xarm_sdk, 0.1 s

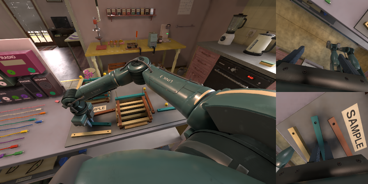R 462 51 28, 0 0 -100, 84 -54 0, 15. L 297 357 190, -1 0 -100, -1 -100 0, 110. Base. Head -31 43. Camera 100 -43 513, 62 -38 -68, -52 -85 0
right.set_servo_cartesian([462.4, 51.3, 28.0, 180.0, -0.1, 57.0])
right.set_gripper_position(115)
left.set_servo_cartesian([296.8, 357.0, 190.0, -179.9, 0.4, -0.3])
left.set_gripper_position(850)
base.move(0.0, 0.0, 0.0)
head.move(-31.4, 43.0)

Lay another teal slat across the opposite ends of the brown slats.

right.set_servo_cartesian([462.4, 51.3, 45.0, 180.0, -0.1, 57.0])
right.set_gripper_position(0)
head.move(-31.5, 43.0)
